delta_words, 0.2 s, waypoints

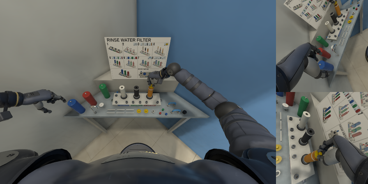R 103 535 443, -1 100 -1, -77 0 64, 6, tips 15 34 125, 24 55 125, 6 56 125, -10 42 57, -22 41 52. L -444 455 226, 0 100 0, -62 0 -78, 43, tips 15 -8 125, 15 -86 126, 6 -44 74, -10 -40 66, -21 -39 60. Base. Head 0 55. Camera 737, 0 82 57, 100 0 0

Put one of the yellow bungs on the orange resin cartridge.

R right 1 down 7 tipright 1 close 6t501508497i499497499m500496498r500500500l500500500 L right 0 close 1t500500500i500500500m500500500r500500500l500500500 B500500500
